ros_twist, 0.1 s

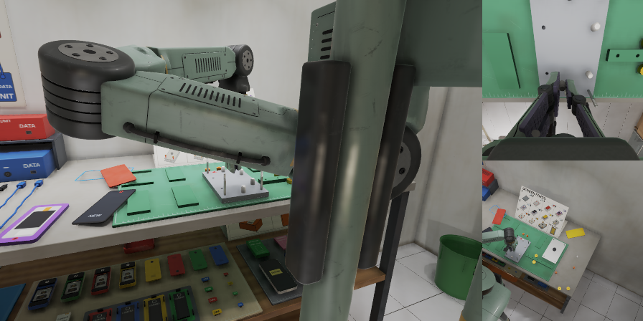R 553 80 88, 0 0 -100, 2 -100 0, 9. Base. Camera -59 284 284, 90 -33 -28, -34 -94 1

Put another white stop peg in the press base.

twist: {linear: {x: -0.002, y: 0.061, z: -0.054}, angular: {x: 0.00, y: 0.00, z: 0.00}}
gripper: {position: 0.006}
cmd_vel: {linear: {x: 0.000, y: 0.000}, angular: {z: 0.00}}
